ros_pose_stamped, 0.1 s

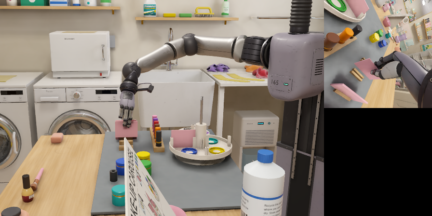R 523 -348 93, 15 -9 -98, 53 85 1, 0, tips 13 33 105, 20 44 106, 5 46 105, -8 34 51. Base. Camera 1142 750 486, -56 -79 -26, -82 58 1
pose: {position: {x: 0.5231, y: -0.3480, z: 0.0935}, orientation: {x: 0.273, y: 0.958, z: -0.022, w: 0.086}}
gripper: {position: 0.0000}
thumb: {thumb_x: 0.0127, thumb_y: 0.0334, thumb_z: 0.1048}
index: {index_x: 0.0205, index_y: 0.0445, index_z: 0.1057}
middle: {middle_x: 0.0053, middle_y: 0.0457, middle_z: 0.1049}
ring: {ring_x: -0.0085, ring_y: 0.0340, ring_z: 0.0506}
base: {forward: 0.0000, left: 0.0000, turn_left: 0.000}

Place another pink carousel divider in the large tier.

pose: {position: {x: 0.5287, y: -0.3079, z: 0.1226}, orientation: {x: 0.352, y: 0.932, z: -0.028, w: 0.084}}
thumb: {thumb_x: 0.0137, thumb_y: 0.0415, thumb_z: 0.1023}
index: {index_x: 0.0191, index_y: 0.0395, index_z: 0.1039}
middle: {middle_x: 0.0050, middle_y: 0.0424, middle_z: 0.1032}
ring: {ring_x: -0.0085, ring_y: 0.0350, ring_z: 0.0489}
base: {forward: 0.0001, left: 0.0000, turn_left: 0.000}
